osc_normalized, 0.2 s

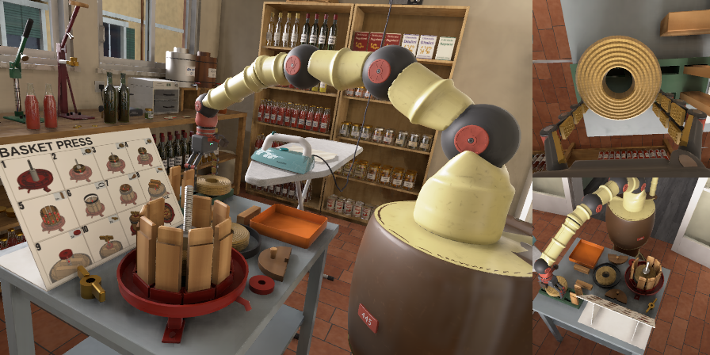R 410 -726 54, 0 0 -100, 73 68 0, 121. Base. Camera 644 467 460, -36 -89 -29, -93 34 11

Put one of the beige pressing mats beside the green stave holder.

[-0.002, 0.000, -0.025, 0.000, 0.000, 0.000, -0.69, 0.000, 0.000, 0.000]
